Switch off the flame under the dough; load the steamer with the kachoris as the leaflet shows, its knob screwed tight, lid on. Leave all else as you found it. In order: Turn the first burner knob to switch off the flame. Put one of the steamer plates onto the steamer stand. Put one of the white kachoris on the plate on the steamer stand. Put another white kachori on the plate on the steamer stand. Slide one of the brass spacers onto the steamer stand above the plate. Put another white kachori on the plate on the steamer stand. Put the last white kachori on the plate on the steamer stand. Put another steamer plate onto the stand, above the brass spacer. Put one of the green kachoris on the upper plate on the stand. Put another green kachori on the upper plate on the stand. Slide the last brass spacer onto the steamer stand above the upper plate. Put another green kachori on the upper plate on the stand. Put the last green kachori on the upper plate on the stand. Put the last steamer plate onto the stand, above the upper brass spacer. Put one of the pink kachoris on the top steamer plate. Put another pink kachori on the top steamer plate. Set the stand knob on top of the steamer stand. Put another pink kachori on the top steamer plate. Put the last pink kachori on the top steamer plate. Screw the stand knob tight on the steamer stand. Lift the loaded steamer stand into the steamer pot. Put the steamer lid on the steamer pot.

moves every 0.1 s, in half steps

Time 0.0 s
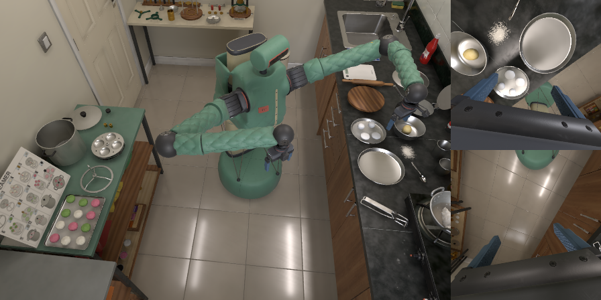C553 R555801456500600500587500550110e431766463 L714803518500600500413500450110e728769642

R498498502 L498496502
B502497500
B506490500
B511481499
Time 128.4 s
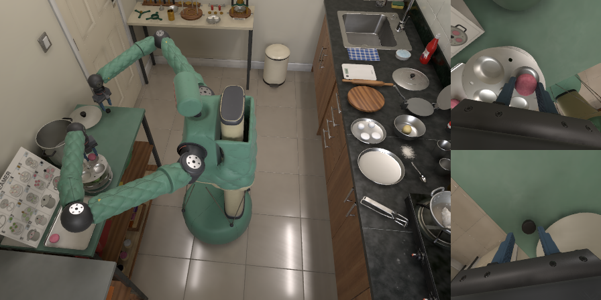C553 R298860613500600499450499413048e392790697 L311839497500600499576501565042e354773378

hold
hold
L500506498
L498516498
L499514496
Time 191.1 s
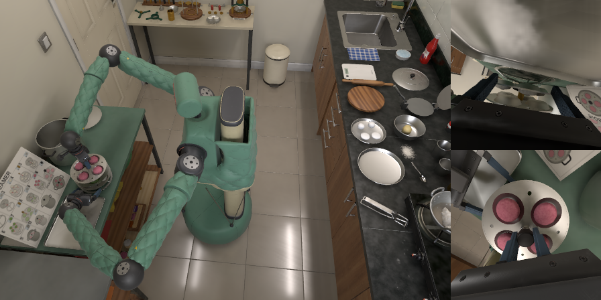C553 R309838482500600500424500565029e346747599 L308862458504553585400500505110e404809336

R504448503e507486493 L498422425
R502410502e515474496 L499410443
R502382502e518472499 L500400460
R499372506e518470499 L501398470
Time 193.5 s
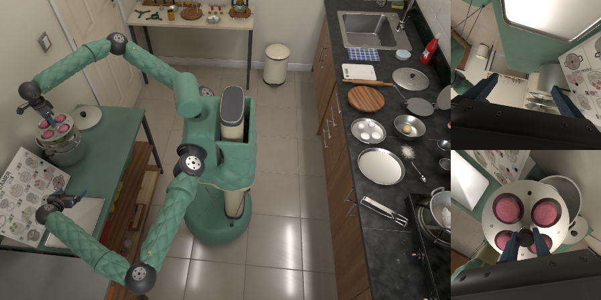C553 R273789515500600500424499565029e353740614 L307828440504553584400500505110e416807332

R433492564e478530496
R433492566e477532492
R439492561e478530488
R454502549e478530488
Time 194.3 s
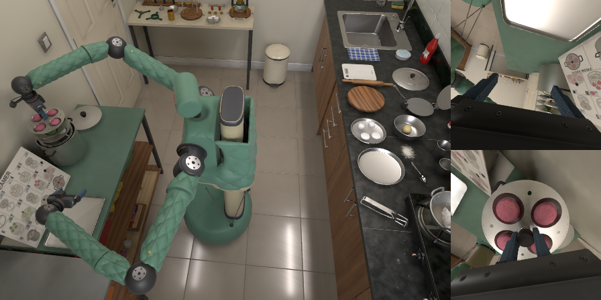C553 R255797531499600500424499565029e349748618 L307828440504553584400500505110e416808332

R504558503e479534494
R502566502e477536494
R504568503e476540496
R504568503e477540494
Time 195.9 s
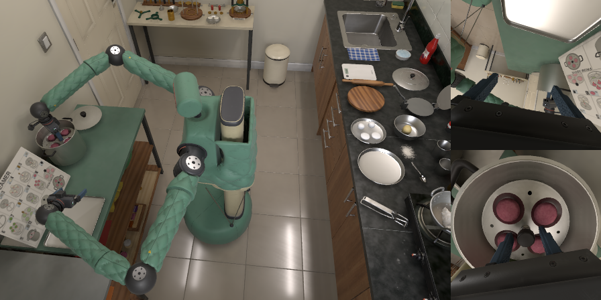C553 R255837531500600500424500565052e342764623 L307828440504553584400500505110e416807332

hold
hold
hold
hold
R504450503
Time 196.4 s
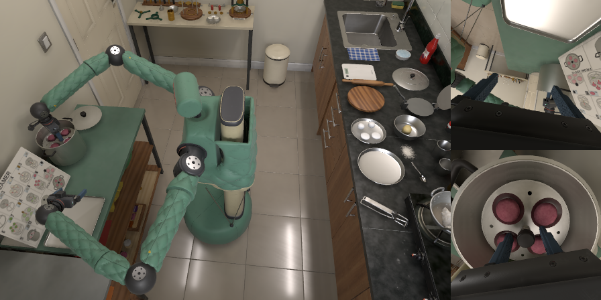C553 R255838531500600500424500565055e342764623 L307828440504553584400500505110e415807332

R504408511
R507410544
R511450581e520490542
R509478605e523502558
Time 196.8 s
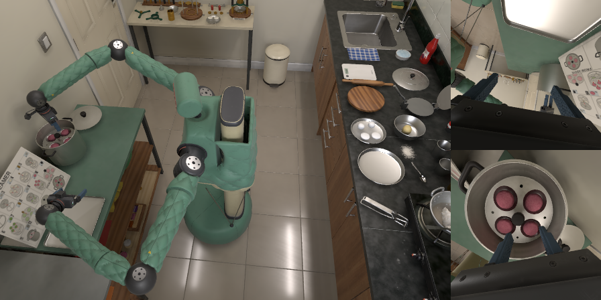C553 R256822540499600500424499565055e347758629 L307828440504553585400500505110e415807332

R510492611e524510563
R512498615e526514567
R514496612e526514563
R515496610e527516559
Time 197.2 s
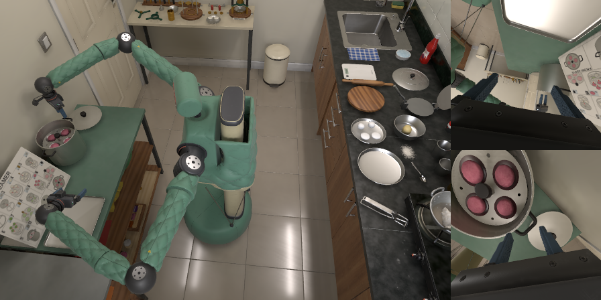C553 R258821564499600500424500565055e355759646 L307828440504553584400500505110e416807332

R512498611e529518559
R513504609e528520555
R513512607e528522553
R510532601e523530548
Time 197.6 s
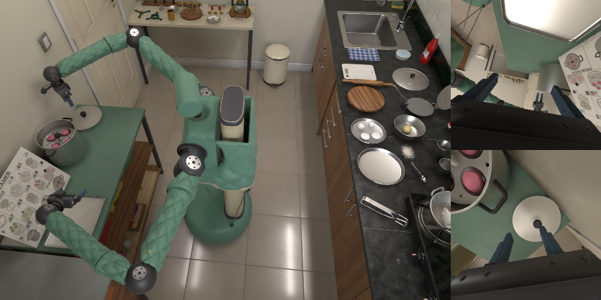C553 R260822585499600500424500565055e364762661 L307828440504553584400500505110e416808332

R509550584e512536538
R507570558e502542527
R506582539e493544517
R505584519e483542505
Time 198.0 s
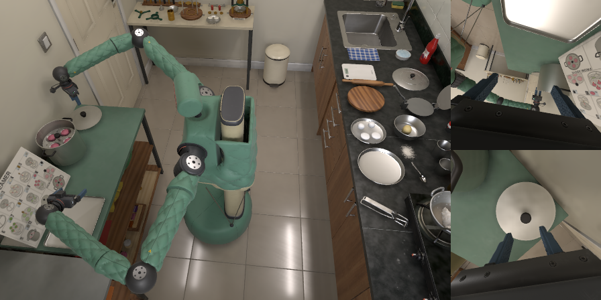C553 R261838601500600500424500565055e368769669 L307828440504553584400500505110e416808332

R503580509e482540501
R501572504e479536494
R504556503e481530493
R504536501
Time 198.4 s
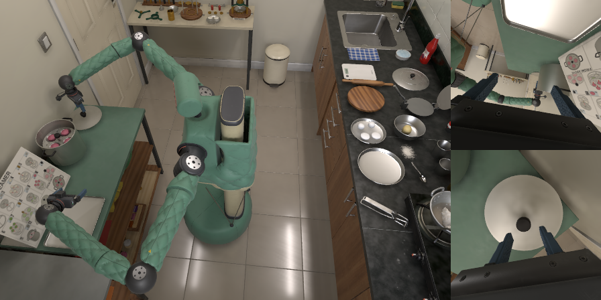C553 R261854602500600500424500565055e366775671 L307828440504553584400500505110e416808332

R502520500
hold
hold
hold
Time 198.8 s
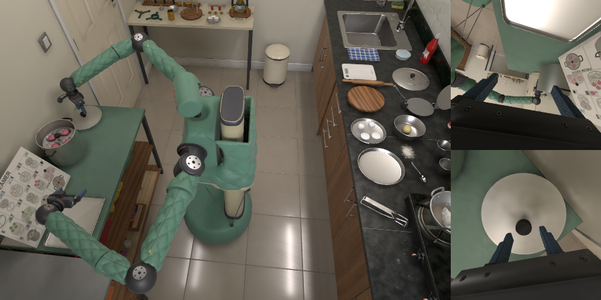C553 R261857602499600500424499565055e366777671 L307828440504553584400500505110e416808332

R501510494
R500524490
R499528492
R500522498
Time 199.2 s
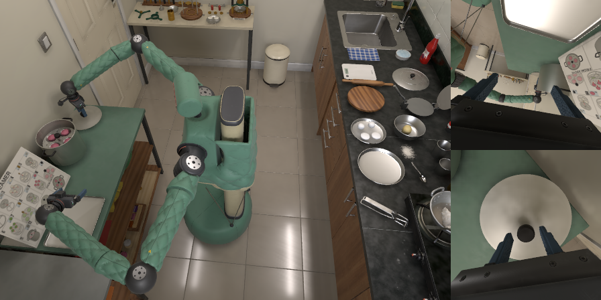C553 R261861600500600500424500565055e364779670 L307828440504553584400500505110e416808332

R502516502
R504510503
hold
hold
R502498502500500500460
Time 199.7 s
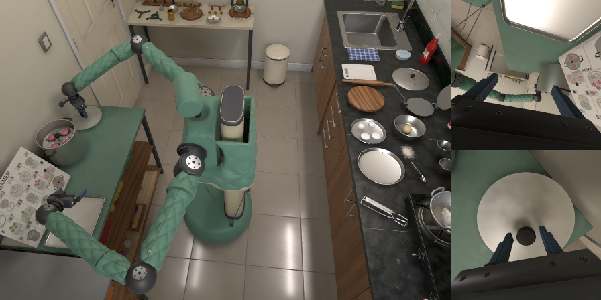C553 R261864600500600500424499565055e364780670 L307828440504553584400500505110e416808332

R502498502500500500460
R502496502500500500460
R502496502500500500460
R502496500498500500490
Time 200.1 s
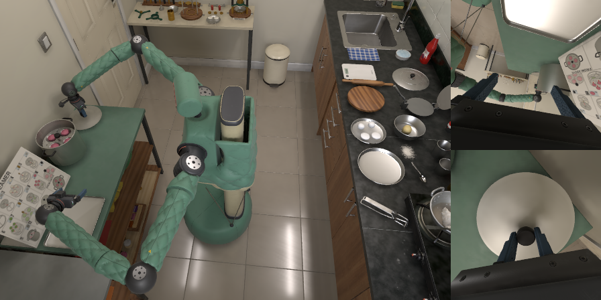C553 R261864600500600500424500565035e364780670 L307828440504553584400500505110e416808332

R502496500498500500490
R502496502500500500490
hold
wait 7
R504448501e498482489
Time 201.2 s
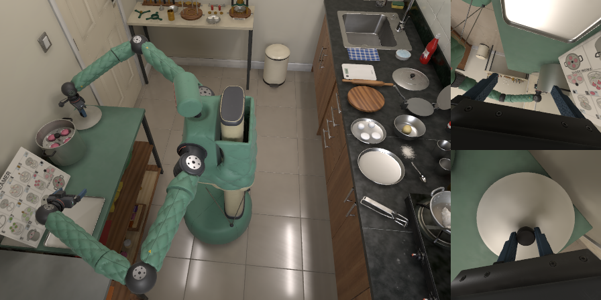C553 R260864601500600500424500565034e364780670 L307828440504553584400500505110e416808332

R504400501e504462488
R502376500e506456487
R504384503e503464484
R502382502e503464482
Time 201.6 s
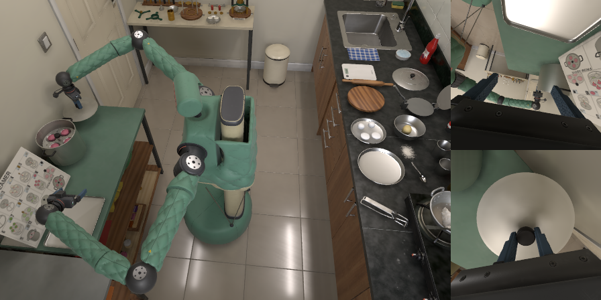C553 R261842600500600500424500565034e367771669 L307828440504553585400500505110e416808332

R500384502e501462480
R501390492e494464473
R500398478e488464464
R497428441e472472449
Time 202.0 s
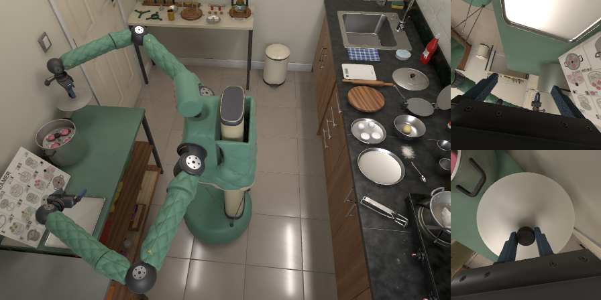C553 R261821599500600500424500565034e369761666 L307828440504553584400500505110e416808332

R494464410e456484436
R491486391e447490425
R491494391e448494423
R493496392e448498423
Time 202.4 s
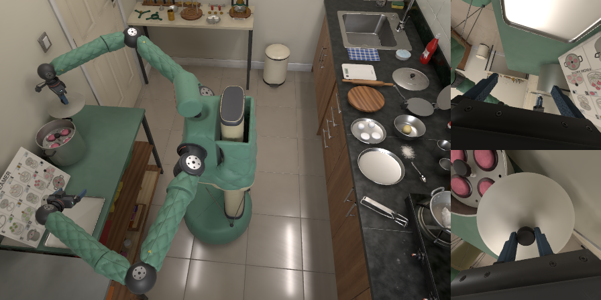C553 R258814576500600500424500565034e361757652 L307828440504553585400500505110e416808332

R495496394e450500421
R493496392e451500413
R491496391e452504409
R492496389e452506407
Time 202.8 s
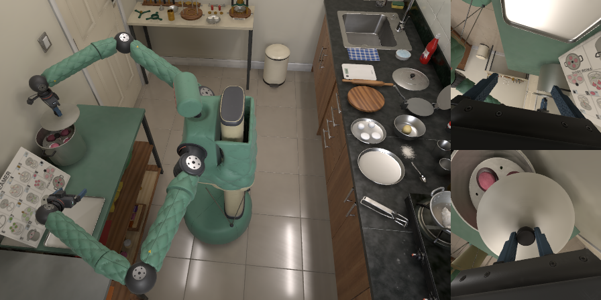C553 R256814552500600500424500565034e352755636 L307828440504553584400500505110e416808332

R493496395e456508410
R496500410e463510419
R498508437e470516438
R499510467e478518460
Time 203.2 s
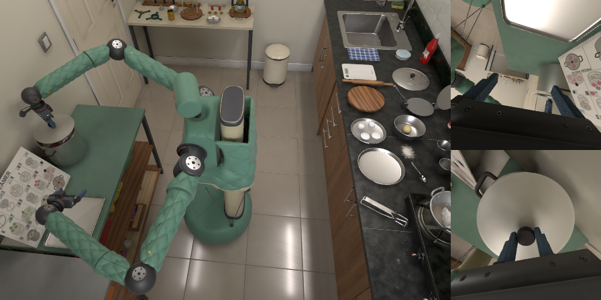C553 R255814534500600500424500565034e346755622 L307828440504553585400500505110e415807332

R501508492
hold
hold
hold
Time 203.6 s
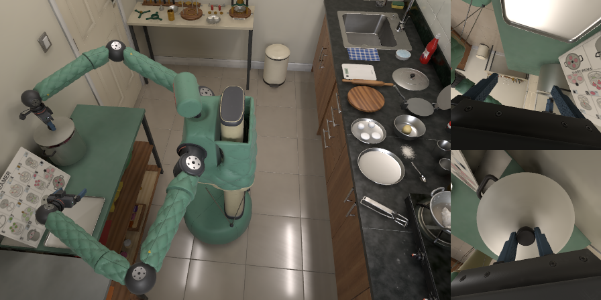C553 R255817531500600500424500565034e346756621 L307828440504553584400500505110e416807332

R502496500
hold
hold
R501496504
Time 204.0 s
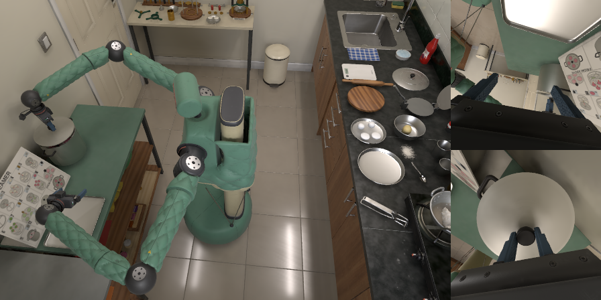C553 R255817531500600500424500565034e346756621 L307828440504553584400500505110e416807332

hold
hold
R504496503
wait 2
R502504500
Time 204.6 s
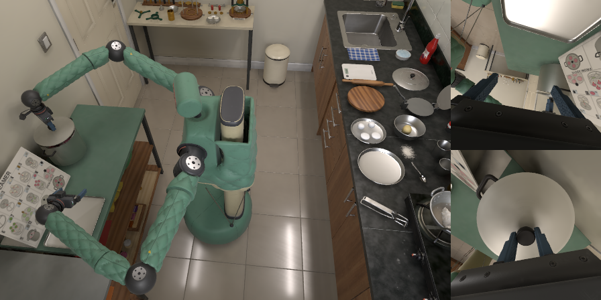C553 R255817531500600500424500565034e346756621 L307828440504553584400500505110e416807332

R502512500
R502516500
R502514500
R502508500
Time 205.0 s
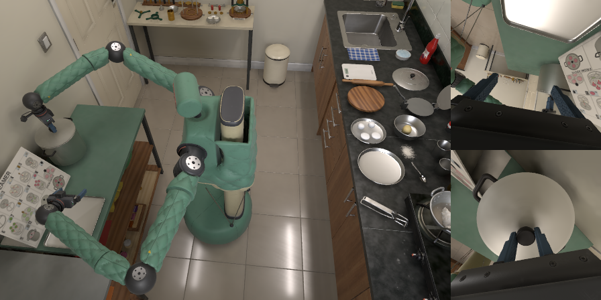C553 R254821531500600500424500565034e345758621 L307828440504553584400500505110e416807332

R504504503500500500525
R504500503
hold
hold
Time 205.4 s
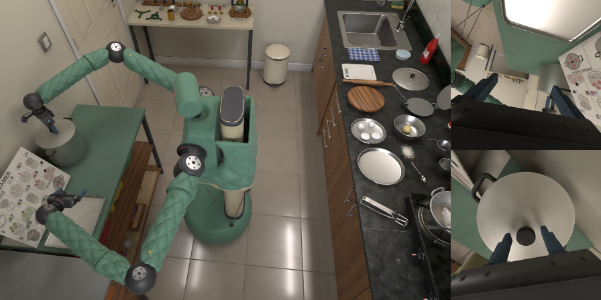C553 R255822531500600500424500565059e345758621 L307828440504553584400500505110e416807332

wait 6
R504496501
hold
hold
hold
R506452501500500500503
